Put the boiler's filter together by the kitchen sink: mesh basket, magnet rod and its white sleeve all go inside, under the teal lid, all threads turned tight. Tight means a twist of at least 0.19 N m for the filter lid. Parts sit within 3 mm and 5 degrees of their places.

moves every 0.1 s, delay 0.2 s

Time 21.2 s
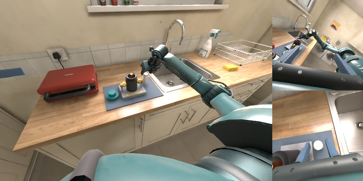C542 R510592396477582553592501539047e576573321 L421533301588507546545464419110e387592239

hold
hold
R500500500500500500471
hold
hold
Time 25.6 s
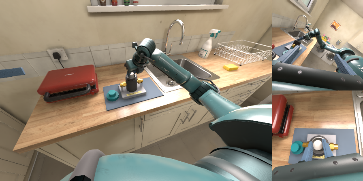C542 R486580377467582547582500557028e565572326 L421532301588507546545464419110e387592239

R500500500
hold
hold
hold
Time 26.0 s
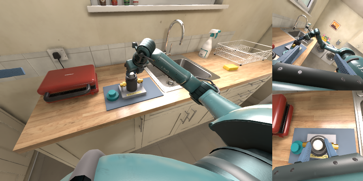C542 R486580377467582547582501557041e565572326 L421533301588507546545464419110e387592239

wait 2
R495487498
R488477495500498499500
R477482490500488495500
R469494486498477490506
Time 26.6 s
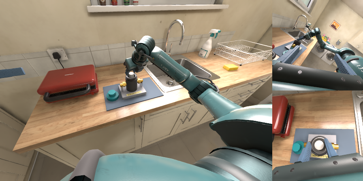C542 R484575376467582546581500558041e562569327 L421532301588507546545464419110e387592239

R467501484497471487500
R469503484498469487510
R471505484498468487500
R472506485498469486505
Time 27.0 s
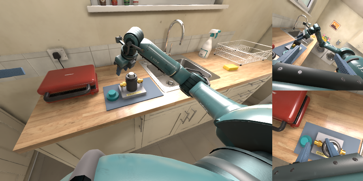C542 R470574370466589531552490585053e551563331 L421533301588507546545464419110e387592239

R473510486497469486500
R476515487497468486504
R483523490498468487500
R490528492498469487500
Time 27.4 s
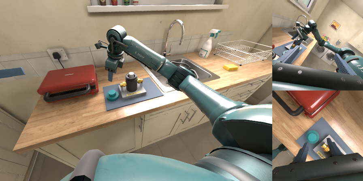C542 R459578364476596513504488599062e537557333 L421533301588507546545464419110e387592239

R497532495498469487500
R500532498498470487500e481503495
R502530499498475489500
R502526499498482492500
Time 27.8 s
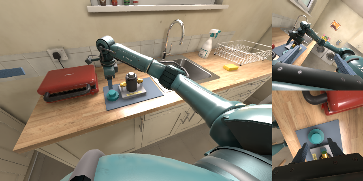C542 R456592361492600502458495590062e528556331 L421532301588507546545464419110e387592239

R502516500499491496500
hold
hold
hold
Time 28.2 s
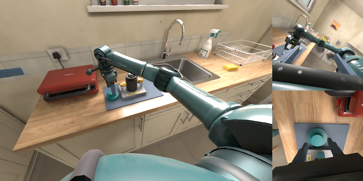C542 R457599361500600500443500582062e525557330 L421532301588507546545464419110e387592239

R500508499
R500516499
R500518499
R500514500
R500510500
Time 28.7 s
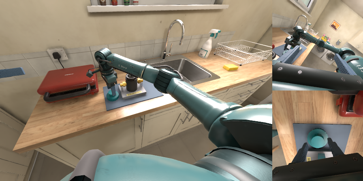C542 R457603361499600500443500582062e525560329 L421532301588507546545464419110e387592239

R500506500
R500503500
hold
hold
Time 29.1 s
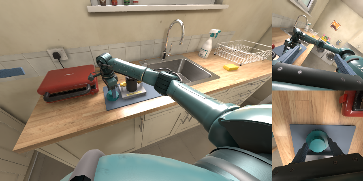C542 R457607361499600500443500582062e525561329 L421532301588507546545464419110e387592239

hold
R500500500500500500470
hold
hold
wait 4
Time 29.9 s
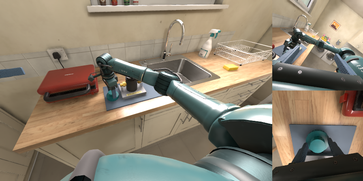C542 R457607361499600500443500582055e525561329 L421532301588507546545464419110e387592239

hold
hold
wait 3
R500490500
R500480500500499500500
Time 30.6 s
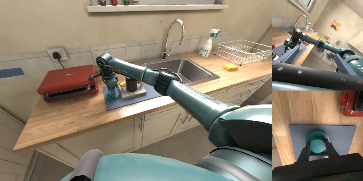C542 R457607361499600500443500582043e525561329 L421532301588507546545464419110e387592239

R500467500500495500500
R500460500500489500500
R500457500500481500500
R500460500500473500500e499471504
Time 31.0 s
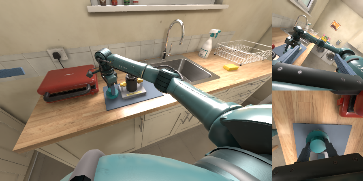C542 R457597361499600500439500579043e525555330 L421532301588507546545464419110e387592239

R502461501500469500500e503465504
R506462503499469500500e505463504
R513465506499469500500e509467503
R519469510500469500500e516473502
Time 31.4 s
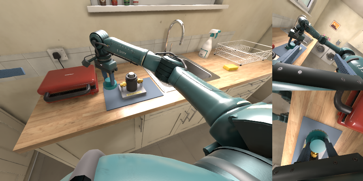C542 R458580361499600500413499549043e526541332 L421533301588507546545464419110e387592239

R526477513500469500500e520479503
R531485516500469500500
R534493517500469500500
R534499517500469500500
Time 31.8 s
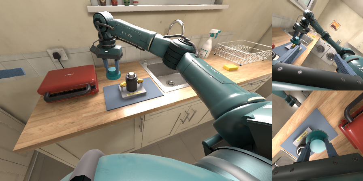C542 R467568366499600500400499504043e534532333 L421533301588507546545464419110e387592239

R534504517500470500500
R532509517500472500500
R523515512500481500500
R512518506500491500500
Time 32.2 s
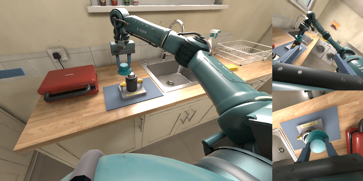C542 R482568373499600500408499460043e545534335 L421533301588507546545464419110e387592239

R504513502
hold
hold
hold
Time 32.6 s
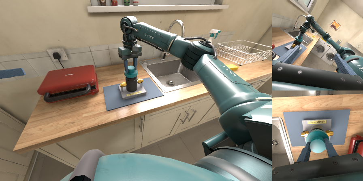C542 R486574376499600500414499448043e548536335 L421533301588507546545464419110e387592239

R503503499504500502500
R505506498508500504500
R505506499506500503500
R501505501
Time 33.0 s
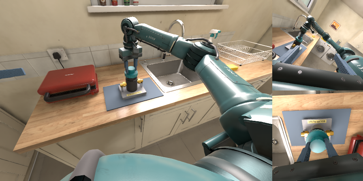C542 R487575375496600506414500448043e553538334 L421533301588507546545464419110e387592239

R498503502
R497504502
R497504501
R496504499499500500500
